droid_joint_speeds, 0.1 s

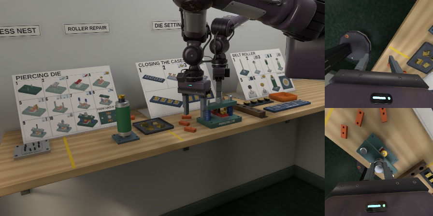R joints 106 24 -110 110 -73 9 156, 417 -61 130, 1 0 -100, 33 -94 0, 24. L joints 114 48 -123 121 -70 6 64, 404 201 119, 0 0 -100, 100 -10 0, 59. Torso joints 782. Base. Camera -5 998 399, 55 -79 -28, -83 -55 -5

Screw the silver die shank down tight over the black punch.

[0.00, 0.00, 0.00, 0.00, 0.00, 0.00, 0.00, 0.64, 0.00, 0.00, 0.00, 0.00, 0.00, 0.00, 0.00, 0.46, 0.000, 0.000, 0.000, 0.00]
